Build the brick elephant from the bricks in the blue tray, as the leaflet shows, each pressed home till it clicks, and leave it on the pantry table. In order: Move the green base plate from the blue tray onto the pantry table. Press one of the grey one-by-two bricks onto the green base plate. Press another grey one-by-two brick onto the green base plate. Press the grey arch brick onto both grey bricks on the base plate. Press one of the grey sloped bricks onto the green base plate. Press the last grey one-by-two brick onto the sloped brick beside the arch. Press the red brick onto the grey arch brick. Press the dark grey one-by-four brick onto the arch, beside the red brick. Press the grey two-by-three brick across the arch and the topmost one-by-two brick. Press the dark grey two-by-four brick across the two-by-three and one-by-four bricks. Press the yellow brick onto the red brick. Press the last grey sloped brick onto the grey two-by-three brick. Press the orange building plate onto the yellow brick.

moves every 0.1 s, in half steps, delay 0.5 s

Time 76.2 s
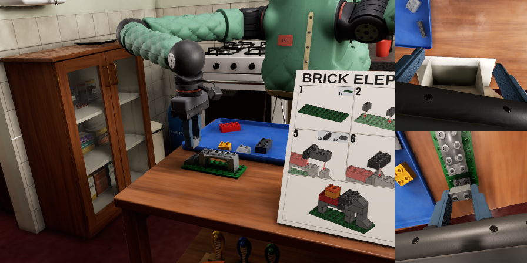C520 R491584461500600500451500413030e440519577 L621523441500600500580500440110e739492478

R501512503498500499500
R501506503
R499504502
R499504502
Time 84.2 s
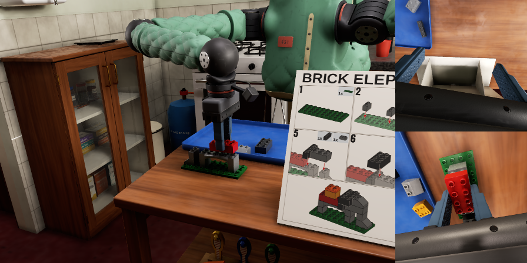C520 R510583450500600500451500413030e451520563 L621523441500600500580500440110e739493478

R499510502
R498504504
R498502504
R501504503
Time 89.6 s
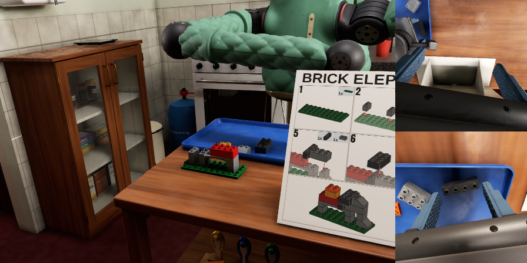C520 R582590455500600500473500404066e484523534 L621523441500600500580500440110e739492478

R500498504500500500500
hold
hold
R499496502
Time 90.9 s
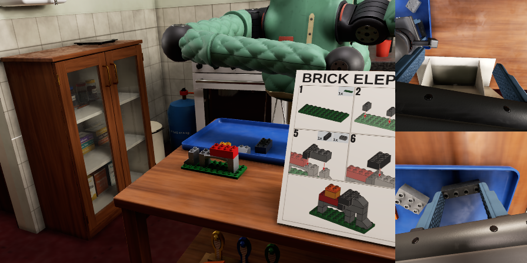C520 R582593455500600500473500404056e484525534 L621523441500600500580500440110e739492478

R394468506500510500500
R388472505500510500500
R390474506500508500500
R387472507500508500500
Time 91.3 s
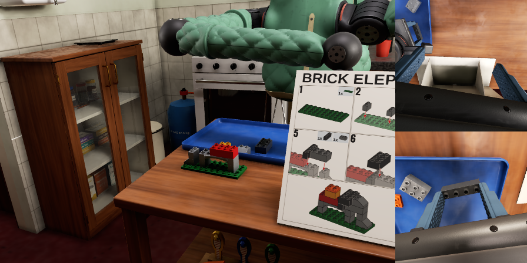C520 R578584455500600500472500404056e482521535 L621523441500600500580500440110e739492478

R387474507500510500500
R386478506500510500500
R384484505500510500500
R384490505499510502500
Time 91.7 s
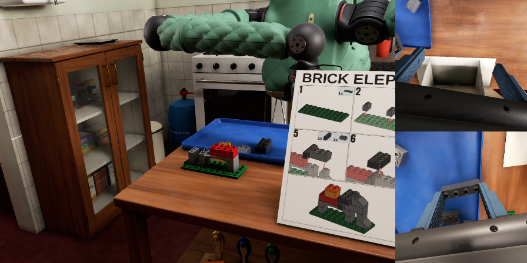C520 R557578455500600500466500406056e470517544 L621523441500600500580500440110e739492478

R384494505501510503500
R390500506502508501500
R394506506500508500500
R420512505500506500500
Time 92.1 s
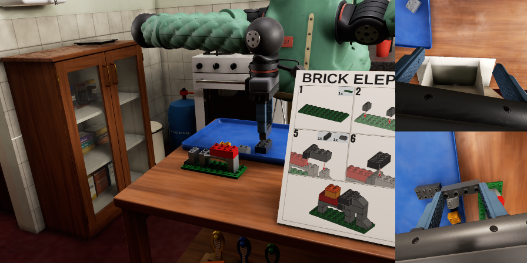C520 R534574456501600500460500408056e458516555 L621523441500600500580500440110e739493478

R446510505499504502500
R474504503
R492500503
hold
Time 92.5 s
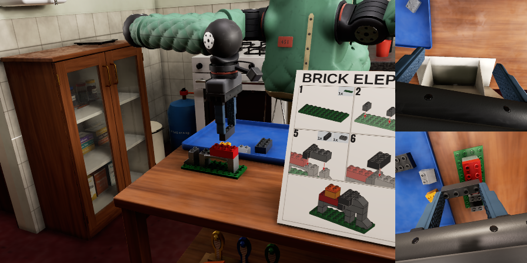C520 R510574456500600501454501411056e449516565 L621523441500600500580500440110e739493478

hold
R502510501
R504522500500502500500e509516487
R505528498e510516485 Le492498494
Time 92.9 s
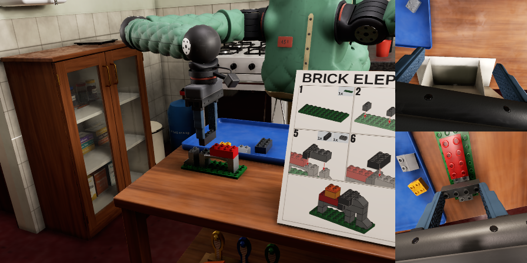C520 R500576456500600500452500412056e445517570 L621523441500600500580500440110e739493478

R504520500
R502514501
R501502503498500499500
R500504504
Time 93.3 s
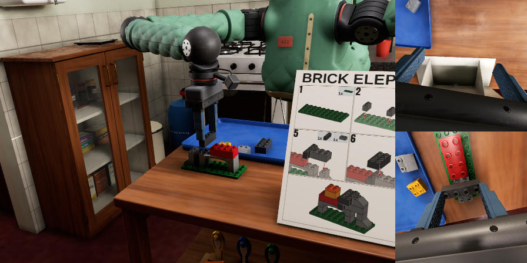C520 R500578456499600500452500413056e445518570 L621523441500600500580500440110e739493478

R500506504
R499510502
R499514502
R499512502
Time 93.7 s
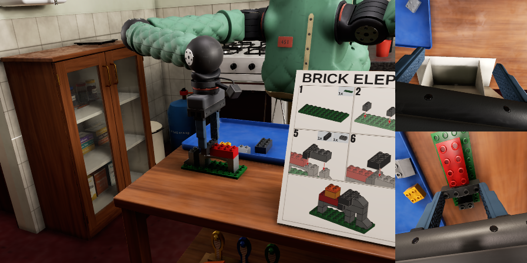C520 R501582455499600500451500413056e446519569 L621523441500600500580500440110e739493478

R499510502
hold
hold
R499504502
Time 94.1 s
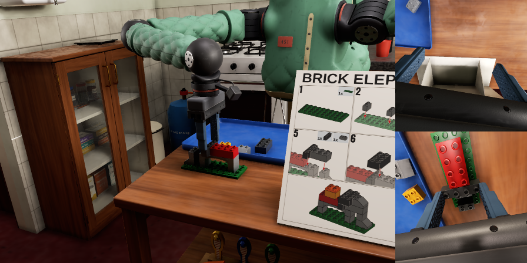C520 R501583455500600500451500413056e446520569 L621523441500600500580500440110e739493478

R499498502500500500510
R499498502500500500509
R501496503
hold
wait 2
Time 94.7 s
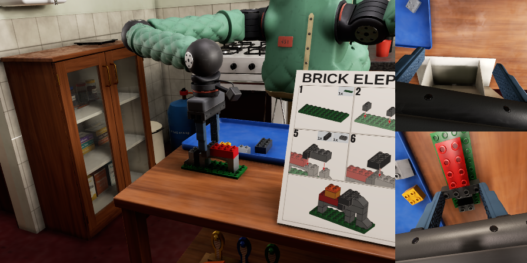C520 R501583455500600500451500413056e446521569 L621523441500600500580500440110e739493478

hold
hold
R499486502
R504474504500498500475
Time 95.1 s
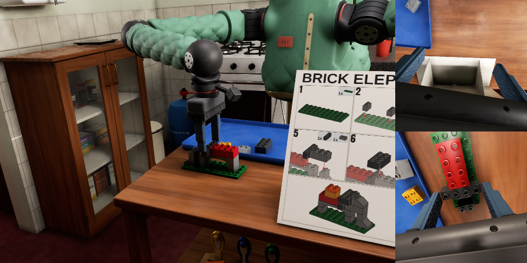C520 R501583455500600500451500413065e446520569 L621523441500600500580500440110e739493478

R529466510500490500500
R559468516500482500500
R583480521500474500500
R599494524500470500500
R609506527500468500500
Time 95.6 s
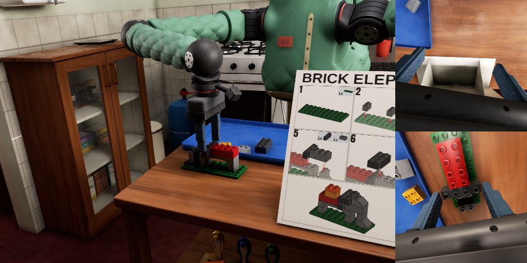C520 R501583455500600500451500413065e446520569 L621523441500600500580500440110e739493478

R607510526500470500500
R609512527501470498500
R607512526501468498500e537508456
R607514526500468500500e541510453
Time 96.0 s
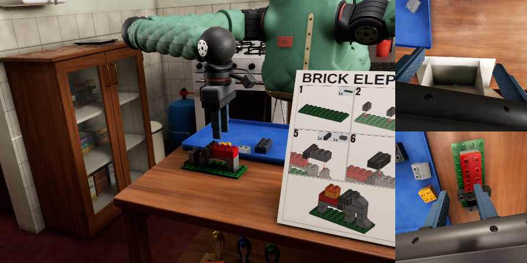C520 R511577458500600500461500408040e447517567 L621523441500600500580500440110e739493478

R606514525500470500500e544512452
R607512526500470500500
R607514528500470500500
R607512526501470498500
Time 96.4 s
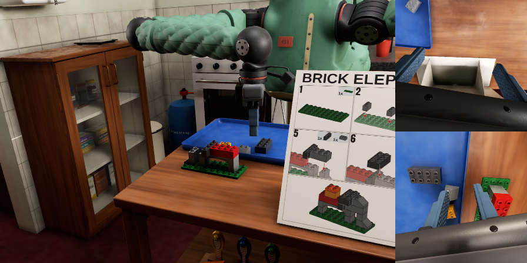C520 R533579463500600500482500402040e453519560 L621523441500600500580500440110e739493478

R605514527501470498500
R601516525498470499500
R597520525498470499500
R571516519500478500500
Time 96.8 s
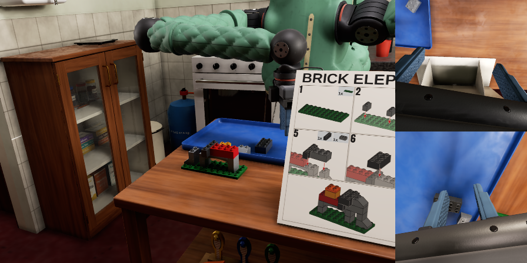C520 R553582467499600500502500400040e461519552 L621523441500600500580500440110e739493478

R548512515500486500500
R523504507
R507500504
hold
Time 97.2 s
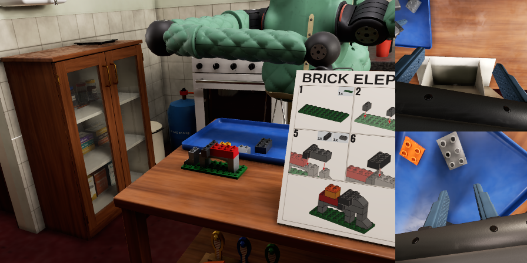C520 R578587474500600500526500404040e472522542 L621523441500600500580500440110e739493478

hold
R498504504
R498512504
R498524504
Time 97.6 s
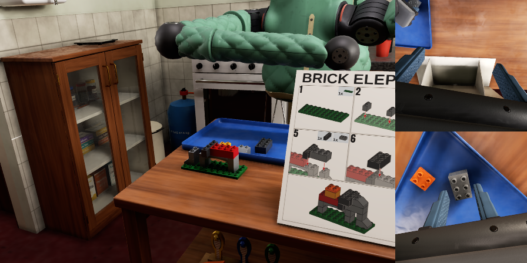C520 R589590476499600500537500407040e479523538 L621523441500600500580500440110e739493477

R498530504
R498524504
R499514502
hold
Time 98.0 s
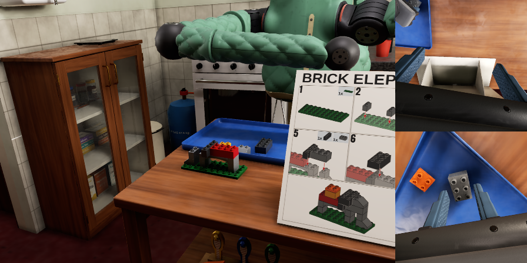C520 R588591476500600500537500407040e479524538 L621523441500600500580500440110e739493477

hold
R499496502500500500479
hold
hold
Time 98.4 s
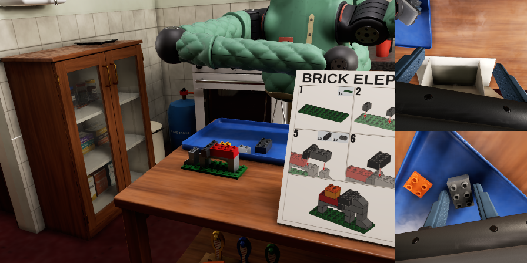C520 R588596477500600500537500407040e478527538 L621523441500600500580500440110e739493477

hold
hold
hold
R500470504
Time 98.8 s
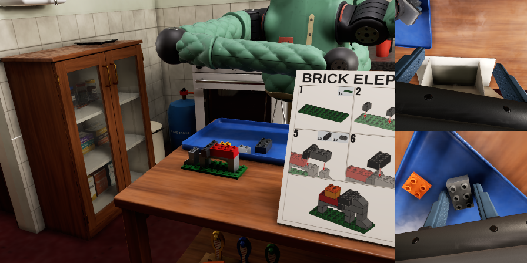C520 R588597477500600500537500407040e479527538 L621523441500600500580500440110e739493477

R495444502
R468436497500508500500
R438450494500518500500
R410466489500526500500
R392474484500530500500
R384478483500530500500
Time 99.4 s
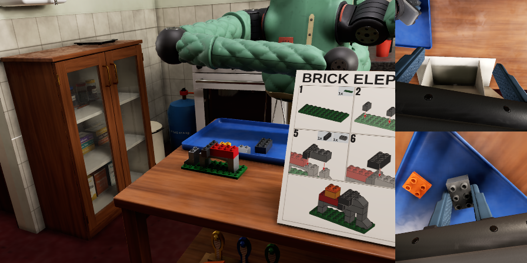C520 R588595477500600500537500407030e479527538 L621523441500600500580500440110e739493477

R384480483500530500500
R384482483500532500500
R385482485500532500500
R385482485499530502500
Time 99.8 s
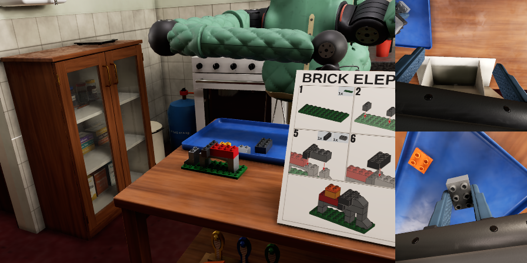C520 R577585475500600500527500404030e471521543 L621523441500600500580500440110e739493477

R385482484499530502500
R385482484500530500500e471492537
R385482484500530500500
R383484485499532502500
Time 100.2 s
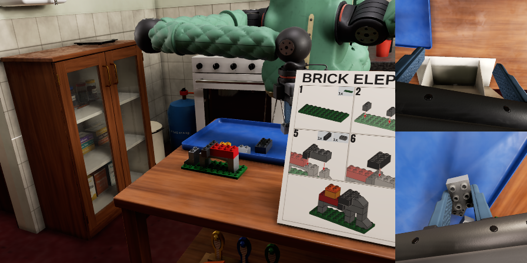C520 R554581470500600500505500400030e459519554 L621523441500600500580500440110e739493478

R385488485499532502500
R387498485500530500500
R395506486500526500500
R416512490499522502500
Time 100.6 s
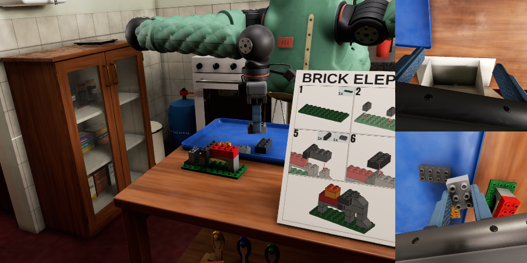C520 R530578466500600500483500401030e450518564 L621523441500600500580500440110e739493478

R445510493499516502500
R475504497
R493498501
hold
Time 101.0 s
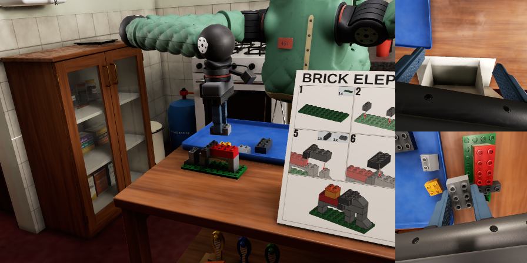C520 R506576462500600500462500407030e444517572 L621523441500600500580500440110e739494478

hold
R503512504498502499500
R504524502
R504528500
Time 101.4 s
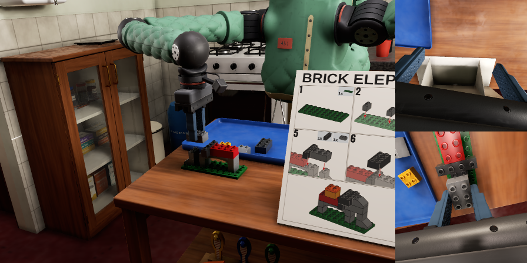C520 R494579459500600500451500413030e442518575 L621523441500600500580500440110e739494478

R504520500
R504512502
R501506503
R501504503
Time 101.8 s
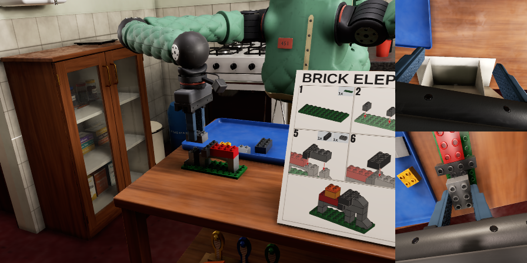C520 R494580459500600500451500413030e442519575 L621523441500600500580500440110e739494478

R501506503
R501508503
R501512503
R499516502
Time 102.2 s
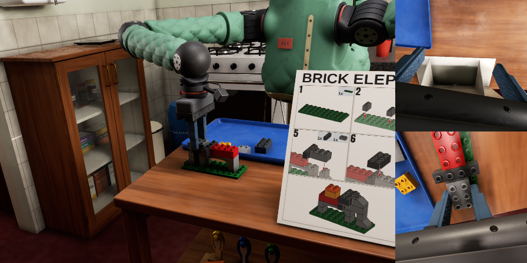C520 R494585459500600500451500413030e442522575 L621523441500600500580500440110e739494478

R499516502
hold
hold
R501506503
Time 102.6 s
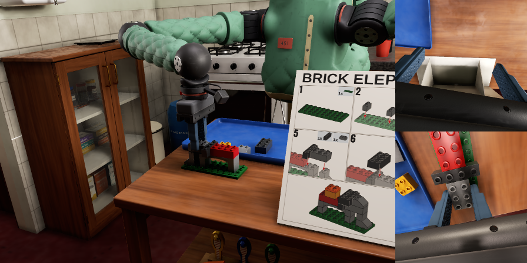C520 R495586459500600499451499413030e442522575 L621523441500600500580500440110e739494478

R501500503500500500510
R501498503500500500509
hold
hold
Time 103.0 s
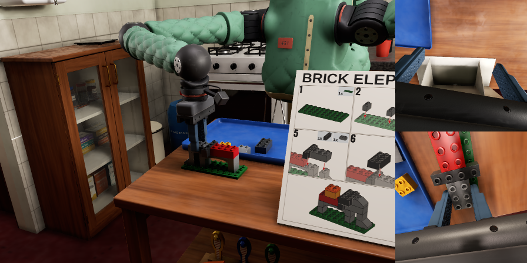C520 R495586459500600500451500413030e442523574 L621523441500600500580500440110e739494478

R500494504
hold
hold
hold
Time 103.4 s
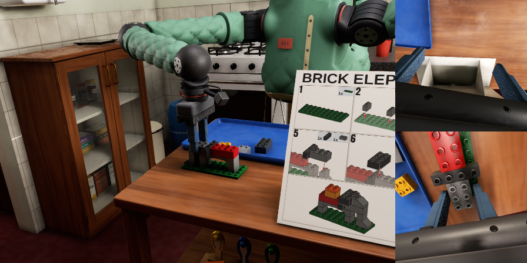C520 R495587459500600500451500413040e442523574 L621523441500600500580500440110e739494478

hold
hold
R499474502
R503452504500498500500
R517450511500482500500
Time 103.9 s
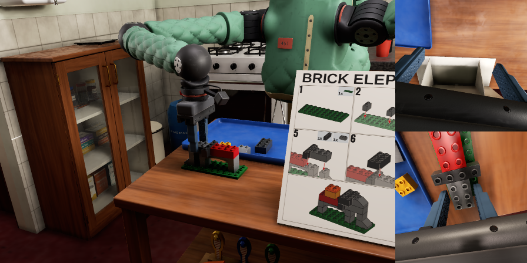C520 R495586459500600500451500413039e442522574 L621523441500600500580500440110e739494478

R534468517500464500500
R549478522500448500500
R558484527500440500500
R565494530500434500500
R565504530500434500500
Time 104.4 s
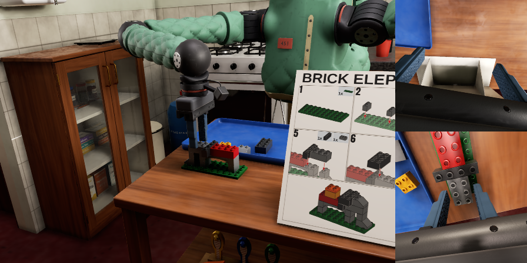C520 R495582459500600500451500413039e442520575 L621523441500600500580500440110e739494478

R567512531501434498500e511512483
R564516529501436498500e512514481
R562520528500436500500e512518481
R564524529500436500500e515518478
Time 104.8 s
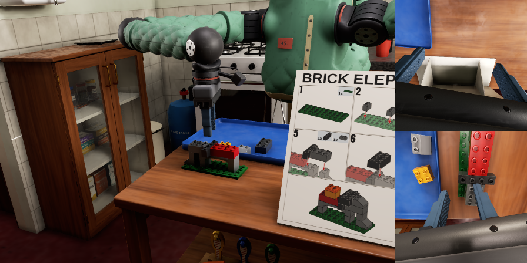C520 R502577462500600500476500403039e443518574 L621523441500600500580500440110e739494478

R562528528500436500500
R563524526501436498500
R558520527501438498500
R556524527500442500500
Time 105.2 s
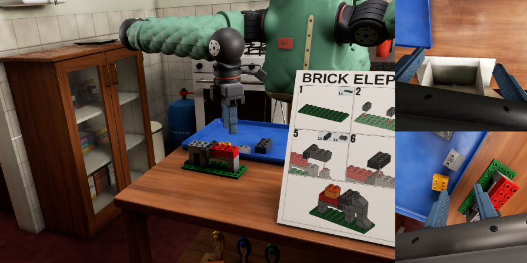C520 R516579468500600500523500403039e444519572 L621523441500600500580500440110e739494478

R543518521500456500500
R529512514500470500500
R513504509500486500500
R504500504
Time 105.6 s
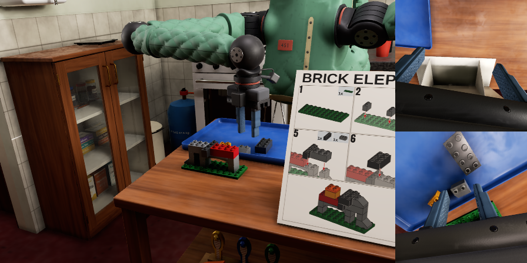C520 R530585474500600500568500427039e446522569 L621523441500600500580500440110e739495478

hold
hold
R499504502 Le496488496
R499512502
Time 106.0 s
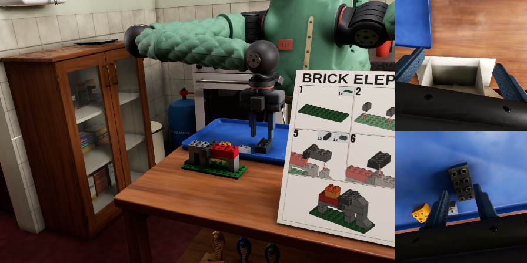C520 R539589478500600500588500453039e448525566 L621523441500600500580500440110e739495478

R499522502
R499532502
R499524502
R499514502
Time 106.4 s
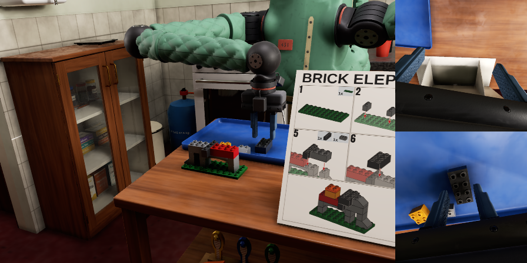C520 R540590479500600500589500455039e448525566 L621523441500600500580500440110e739495478

hold
hold
R501496503500500500480
hold
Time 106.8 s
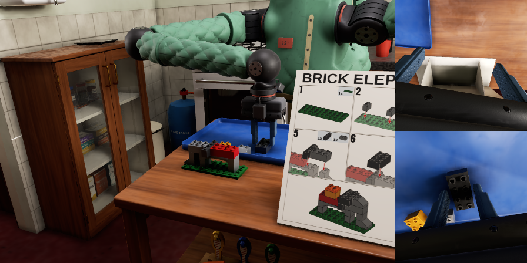C520 R540594479500600500589500455039e449527565 L621523441500600500580500440110e739494478

hold
hold
hold
hold
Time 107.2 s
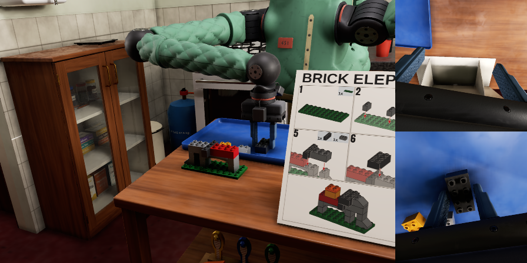C520 R539597478500600500589500455039e449528565 L621523441500600500580500440110e739494478

R498470504
R495442502
R475434488498502499500
R448442474
R423448462500502500500
R411444454500502500500
